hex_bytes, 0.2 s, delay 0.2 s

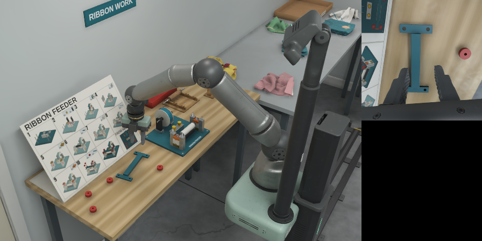R -168 1048 1323, 0 100 0, 96 0 -27, 36. Base. Camera 1174, 1 58 81, 100 -1 0

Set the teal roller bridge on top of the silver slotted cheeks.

7C87DB9927F280B842ABE800800800
